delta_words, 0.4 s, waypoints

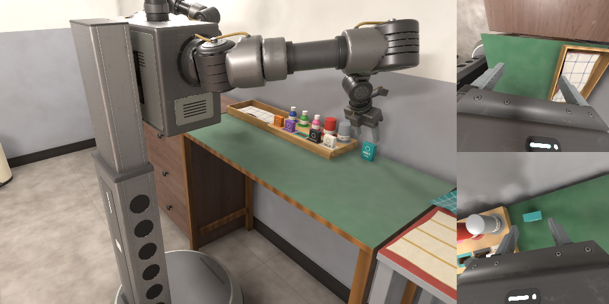R 466 446 1015, 39 88 25, 53 0 -85, 62. L -75 380 1446, 1 100 0, 88 -1 47, 110. Base. Camera 547, -1 44 90, 100 2 0

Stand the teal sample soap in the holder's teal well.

R right 23 down 51 away 15 tipaway 0 L away 1
